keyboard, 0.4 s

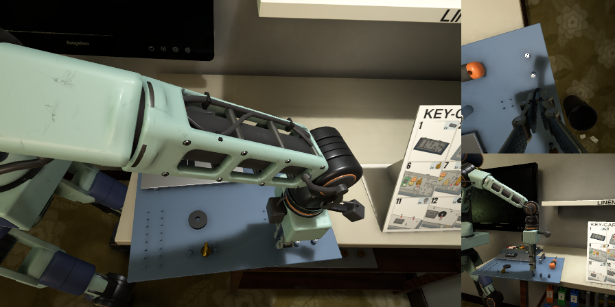R 125 553 189, 0 100 0, 11 0 -99, 7. Base. Camera 613, 2 81 59, 100 -3 0

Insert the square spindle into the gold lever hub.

> a9 r28 w17 x1
